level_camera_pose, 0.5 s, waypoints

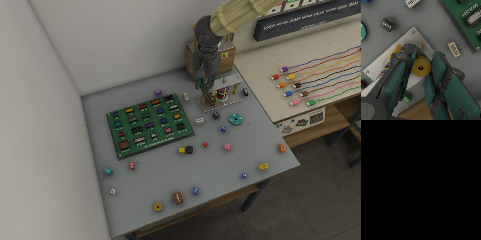R 75 735 625, 0 100 -1, -81 1 58, 22. Base. Camera 1679, -1 84 54, 100 2 0
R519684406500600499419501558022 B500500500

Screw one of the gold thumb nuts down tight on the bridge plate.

R519683406501600500422501563013
